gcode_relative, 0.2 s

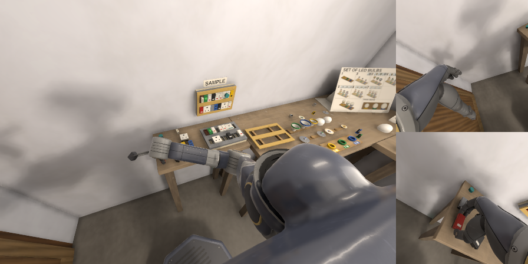R 515 -117 27, 0 0 -100, 96 -27 0, 39, tips 15 20 124, 24 74 125, 6 73 125, -10 41 60, -21 40 55. L 390 322 314, 0 0 -100, -100 0 0, 96, tips 15 12 123, 21 -106 124, 4 -106 125, -13 -107 122, -28 -104 102. Base. Head -35 45. Camera 100 -45 586, 58 -40 -70, -57 -82 0

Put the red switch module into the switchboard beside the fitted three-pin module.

T1 G91 G1 X-0.4 Y-0.3 Z14.6 A0.0 B0.0 C0.0 S23.9
T1 M100 (ring) 0.0 0.5 -1.2
T1 M100 (little) -0.2 0.6 -1.0
